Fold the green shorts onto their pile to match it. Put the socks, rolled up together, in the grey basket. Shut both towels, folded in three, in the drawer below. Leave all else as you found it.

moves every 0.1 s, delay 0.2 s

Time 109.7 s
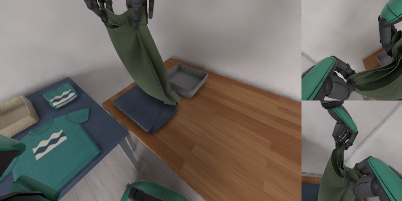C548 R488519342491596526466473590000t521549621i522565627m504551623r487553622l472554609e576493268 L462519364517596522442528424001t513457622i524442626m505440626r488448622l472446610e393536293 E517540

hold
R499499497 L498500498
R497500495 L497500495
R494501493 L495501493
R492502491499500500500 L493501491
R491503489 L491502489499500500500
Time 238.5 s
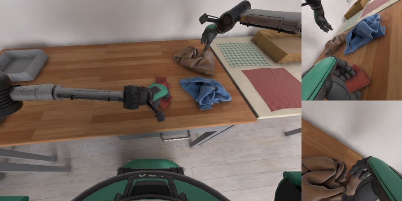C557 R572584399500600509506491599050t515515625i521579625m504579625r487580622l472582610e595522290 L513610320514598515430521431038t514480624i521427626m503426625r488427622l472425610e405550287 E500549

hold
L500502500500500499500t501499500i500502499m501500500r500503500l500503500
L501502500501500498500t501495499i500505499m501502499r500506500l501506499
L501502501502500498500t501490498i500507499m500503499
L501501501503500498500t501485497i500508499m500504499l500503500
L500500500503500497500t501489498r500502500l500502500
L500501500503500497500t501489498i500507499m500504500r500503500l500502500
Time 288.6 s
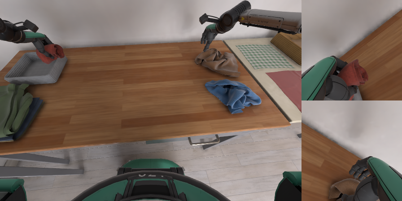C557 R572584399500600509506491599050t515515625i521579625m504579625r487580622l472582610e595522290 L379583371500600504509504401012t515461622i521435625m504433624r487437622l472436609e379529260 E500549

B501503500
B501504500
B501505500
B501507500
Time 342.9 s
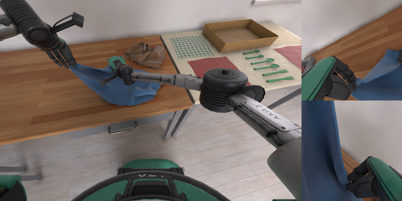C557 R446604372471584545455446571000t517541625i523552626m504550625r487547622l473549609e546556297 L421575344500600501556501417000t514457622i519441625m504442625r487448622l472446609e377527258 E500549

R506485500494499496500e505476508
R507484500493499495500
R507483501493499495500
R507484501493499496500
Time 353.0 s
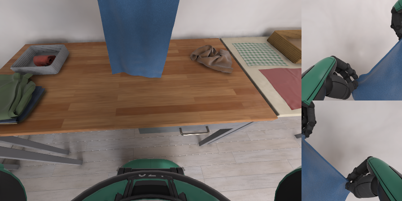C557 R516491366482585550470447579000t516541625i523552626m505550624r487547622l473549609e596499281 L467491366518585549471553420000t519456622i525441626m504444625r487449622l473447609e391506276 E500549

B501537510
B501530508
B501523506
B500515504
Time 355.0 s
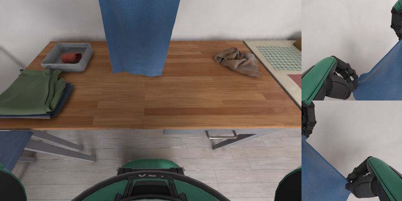C557 R516491366482585550470447579000t516541625i523552626m505550624r487547622l473549609e598499281 L467491366518585549471553420000t519456622i525441626m504444625r487449622l473447609e394506276 E500549

hold
hold
hold
hold
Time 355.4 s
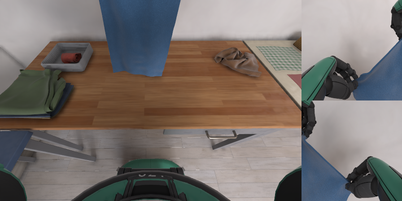C557 R516491366482585550470447579000t516541625i523552626m505550624r487547622l473549609e598499281 L467491366518585549471553420000t519456622i525441626m504444625r487449622l473447609e394506276 E500549

hold
hold
hold
hold
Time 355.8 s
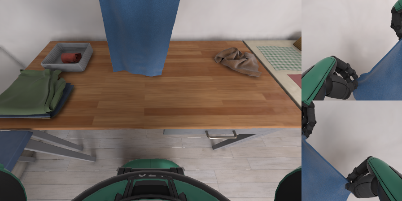C557 R516491366482585550470447579000t516541625i523552626m505550624r487547622l473549609e598499281 L467491366518585549471553420000t519456622i525441626m504444625r487449622l473447609e394506276 E500549

hold
hold
hold
hold
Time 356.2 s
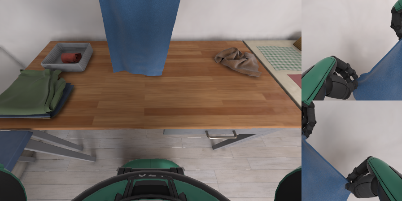C557 R516491366482585550470447579000t516541625i523552626m505550624r487547622l473549609e598499281 L467491366518585549471553420000t519456622i525441626m504444625r487449622l473447609e394506276 E500549

hold
hold
hold
hold
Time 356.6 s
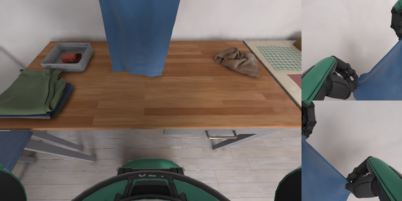C557 R516491366482585550470447579000t516541625i523552626m505550624r487547622l473549609e598499281 L467491366518585549471553420000t519456622i525441626m504444625r487449622l473447609e394506276 E500549

hold
hold
hold
hold
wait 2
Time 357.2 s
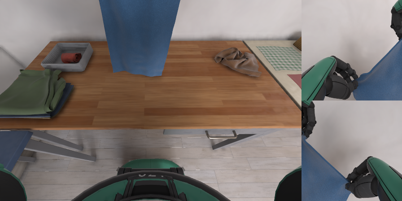C557 R516491366482585550470447579000t516541625i523552626m505550624r487547622l473549609e598499281 L467491366518585549471553420000t519456622i525441626m504444625r487449622l473447609e394506276 E500549

R500499507 L500500507
R500498515 L500500515
R500498525501500500500 L500500525501500500500
R501498532502501501500 L500500532502499500500
R501498536502501501500 L500500536502499499500
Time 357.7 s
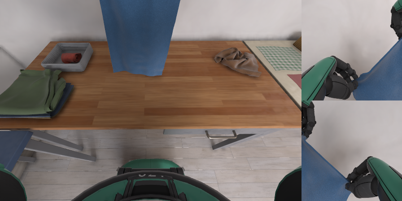C557 R516490370482585550470447579000t516541625i523552626m505550624r487547622l473549609e595500283 L467491370518585550471553420000t519456622i525441626m504444625r487449622l473447609e396506279 E500549

R501497537502501501500 L500500537502499499500
R500497536503500501500e479499512 L499500535503499499500e518498513
R500497533503500501500 L499499532
R500497529503501500500 L499499529503499499500
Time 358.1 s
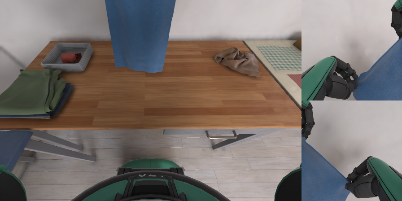C557 R516490384481584552472445579000t516541625i523552626m505550624r487547622l473549609e589500288 L467491384518584551472554421000t519456622i525441626m504444625r487449622l473447609e402506284 E500549

R500497526503501500500 L500499526503499499500
R501498524503501501500 L500500523503499500500
R501498521503501501500 L500500520503499500500
R500498517503501501500 L500500517503499499500
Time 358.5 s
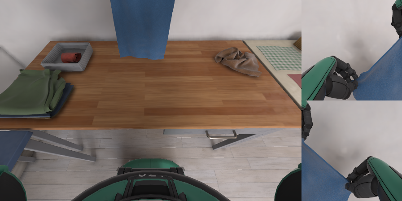C557 R516489397481582554472443577000t516541625i523552626m505550624r487547622l473549609e580500292 L467491397519582554474557422000t519456622i525441626m504444625r487449622l473447609e410505289 E500549

R500499514 L500499515503500499500
R500499512502501501500 L500499512503500499500
R500499510503501501500 L500499510502499499500
R500499508 L500499508502499500500
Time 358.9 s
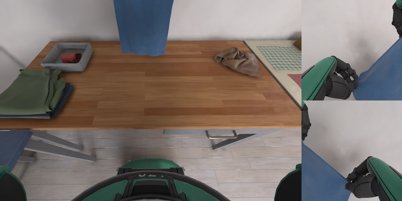C557 R516488406480580557474440575000t516541625i523552626m505550624r487547622l473549609e572501295 L467491406519580557474560425000t519456622i525440626m504444625r487449622l473447609e418506293 E500549

R500499506502501501500 L500500506503499500500
R500499503502501501500 L500500503503499499500
R500500501 L499501501
R500505497501500500500 L499505497
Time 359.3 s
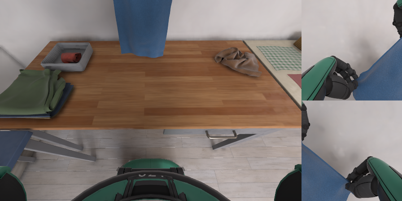C557 R516488409480578560476437574000t516541625i523552626m505550624r487547622l473549609e570502296 L467491409519578560476563426000t519456622i525440626m504444625r487449622l473447609e419507294 E500549

R500512493 L500511492
R501517488499500500500e522503495 L500516488e481505493
R500519485 L501519486499500501500
R500518484498500500500 L500519485497500501500
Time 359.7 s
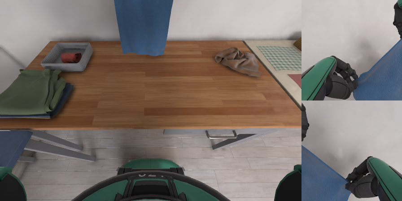C557 R516492408480577560476436573000t516541625i523552626m505550624r487547622l473549609e576503295 L467495407520577561477564427000t519456622i525440626m504444625r487449622l473447609e414509292 E500549

R500518485496500500500 L500518485496500500500
R500516485496500500500 L500516485496500500500
R499515485496500500500 L500516485496500500500
R500515484496500500500 L500515485496500500500
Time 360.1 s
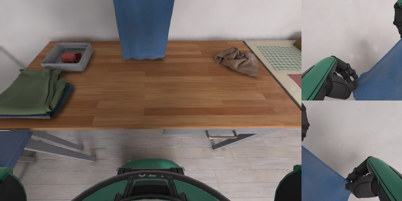C557 R516500401480579558476439576000t516541625i523552626m505550624r487547622l473549609e583506293 L467503401519579558476561424000t519456622i525440626m504444625r487449622l473447609e407512289 E500549

R500515484496500499500 L500515484496500500500
R500515484496500499500 L500515484496500500500
R500514484496500500500 L500514484496500500500
R499514483496500500500e510501495 L500514484496500500500
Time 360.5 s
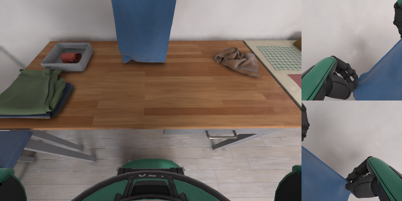C557 R516506394481582554476443579000t516542625i523552626m505550624r487547622l473549609e588507291 L467510394519582554476557421000t519456622i525440626m504444625r487449622l473447609e402514286 E500549

R499514483496500500500e510500494 L501514483497500501500
R500514483497500500500 L500514483497500501500
R500514483496500500500 L500515483496500500500
R500513483496500500500 L501514484496500500500
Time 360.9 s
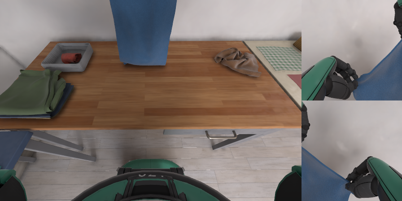C557 R516513387481585549476448582000t516542625i523552626m505550624r487547622l473549609e593509288 L467516387518585550476553419000t519456622i525441626m504444625r487449622l473447609e397516283 E500549

R500514483496500500500 L500514484496500500500
R500514483496500500500 L500514483496500500500
R499514483496500499500 L500514483496500500500e492499492
R499514483496500499500 L500514483496500501500e493500493
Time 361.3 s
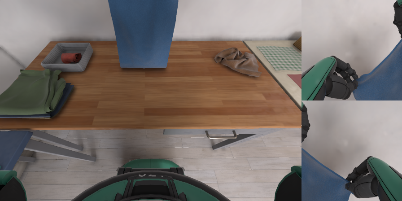C557 R516519381481587545476451584000t516542625i523552626m505550624r487547622l473549609e596510287 L467522381518587546477549416000t519456622i525441626m504444625r487449622l473447609e394518281 E500549

R500514483496500500500 L500514483496500501500e493502493
R500514484496500500500 L500515484496500500500
R500515484497500500500 L501515484496500500500
R500516484496501500500e506501496 L500515484496499500500
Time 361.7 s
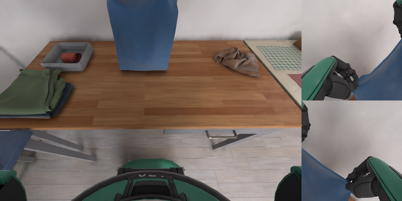C557 R516525373482590541476456587000t516542625i523552626m505550624r487547622l473549609e600511285 L467528373517590541476544413000t519456622i525441626m504444625r487449622l473447609e391518277 E500549

R500515484495501500500e505499495 L500515484496499500500
R499514484495501500500 L500515485495499500500
R500515484495501500500 L500515485495499500500
R500515484495501500500 L501515485495499499500
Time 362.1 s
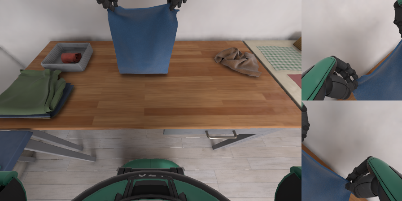C557 R516533366483592535477462589000t517542625i523553626m505550624r487547622l473549609e603513282 L467536366517592536478539411000t519456622i525441626m504444625r487449622l473447609e388520274 E500549

R500515485495501501500 L500515485495499499500
R500515485496501501500 L500515485495499500500
R500515485496501501500 L500516484495499500500
R500516484495501500500 L500516484495499500500
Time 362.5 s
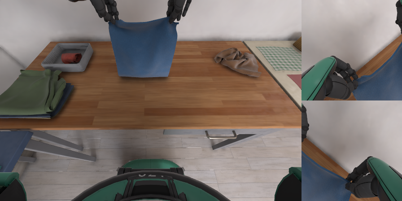C557 R516540359482594529479468592000t517542624i523553626m505550624r487547622l473549609e605515281 L467543359517594529479533408000t519456622i525441626m504444625r487449622l473447609e386522272 E500549

R500516484495501500500 L500516485495499499500
R499515485495501500500 L500515485496499499500
R500515485495501501500 L500515485496499500500
R500516484495501501500 L500516485495499500500
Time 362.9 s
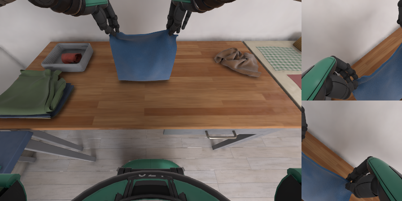C557 R516546353482595524480473594000t517542624i523553626m505550624r487547622l473549609e606516280 L467549353518596524481527406000t519456622i525441626m504444625r487449622l473447609e384524270 E500549

R500516485495501500500e504502497 L500516485494500500500
R500515485495501500500e503499497 L500516485495500500500
R499514486496501500500 L500515486496499499500e496501494
R500508491 L500509491497499499500
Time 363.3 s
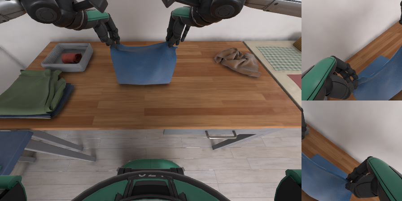C557 R516553346482597517482479596000t517542624i523553626m505550624r487547622l473549609e608518279 L467556346518597518482521404000t519456622i525441626m504444625r487449622l473447609e382525268 E500549

R500503496499500500500
hold
hold
R500499501
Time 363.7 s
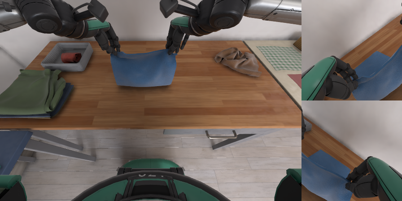C557 R516556342482597514483483597000t517542624i523553626m505550624r487547622l473549609e609518278 L467560342518597514483517403000t519456622i525441626m504444625r487449622l473447609e381525266 E500549

hold
hold
L499499500
hold
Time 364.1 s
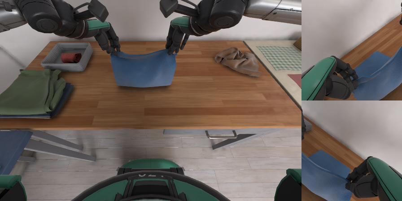C557 R516556342482597514483483597000t517542624i523553626m505550624r487547622l473549609e609518278 L467560342518597514483517403000t519456622i525441626m504444625r487449622l473447609e381525266 E500549

hold
hold
R500506493498500500500 L500506494498500500500
R500513487496501501500 L500513488496499500500
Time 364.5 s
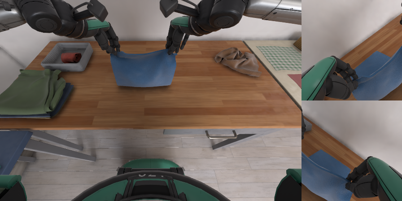C557 R516556342482597514483483597000t517542624i523553626m505550624r487547622l473549609e609518278 L467560342518597514483517403000t519456622i525441626m504444625r487449622l473447609e381525266 E500549

R500516484495501501500 L500517485496499500500
R500516485496501500500 L500516485496499500500
R500517485496501500500 L500517484495499500500
R500516485495501501500 L500516485495499499500
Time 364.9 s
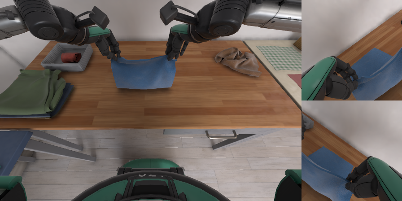C557 R516562337481598509484488598000t517542624i523553626m505550624r487547622l473549609e610520277 L467565337518598509484512402000t519456622i525441626m504444625r487449622l473447609e380527264 E500549

R500514486495501501500 L500515487496499499500
R500512488496501500500 L500512489496499500500i495520492
R500509491 L500509491497499500500
R500506494498500500500 L500507494498500500500
